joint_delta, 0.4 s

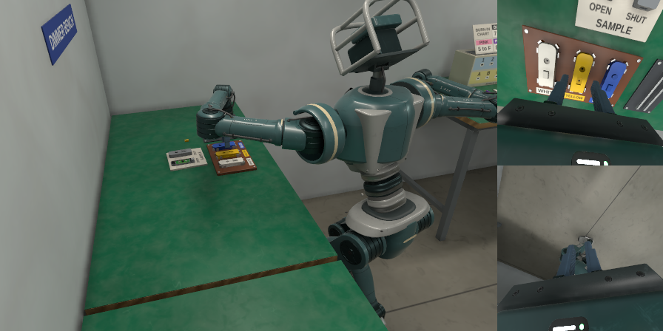R joints 100 127 -91 137 -89 99 69, 179 -457 885, 0 -1 -100, -86 -51 0, 19. L joints 95 50 -95 90 -87 88 113, 508 275 879, 1 0 -100, 96 -29 1, 44. Torso joints 299. Base. Camera -710 914 1560, 74 -45 -50, -53 -85 -2

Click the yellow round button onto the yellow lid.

R500498499499500500501500 L499499500498500500499500 B518491562
